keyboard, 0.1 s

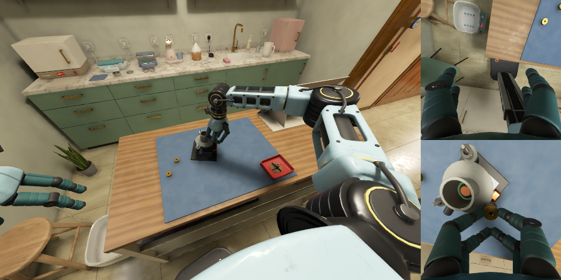R 34 468 448, 0 100 0, 81 0 59, 18, tips 18 -17 130, 19 17 131, -19 6 127, -19 -6 127. L -329 289 82, 0 100 0, 88 0 47, 112, tips 19 66 131, 19 -66 131, -19 -66 131, -19 66 131. Base. Head -28 47. Camera 585, 0 73 69, 100 0 0

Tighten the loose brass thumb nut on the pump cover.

R> x15
